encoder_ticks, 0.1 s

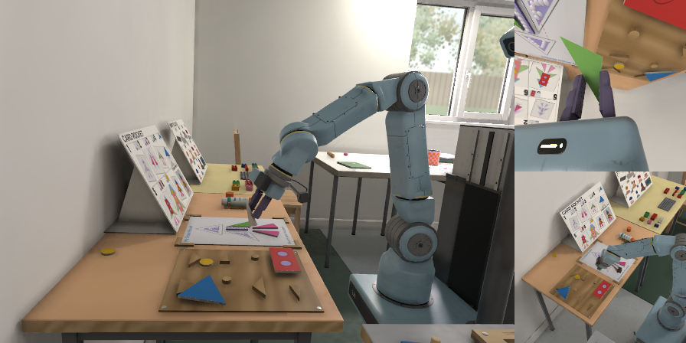R joints 4 7 22 115 -28 38 -9, 514 103 100, 46 0 -89, -44 87 -22, 22. Torso joints 253. Base. Camera 571 870 349, -7 -98 -19, -100 6 6
2098,2129,2297,3360,1725,2486,1944,22,253,0,0,2048

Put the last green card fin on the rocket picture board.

2088,2131,2293,3378,1587,2502,1800,16,253,0,0,2048
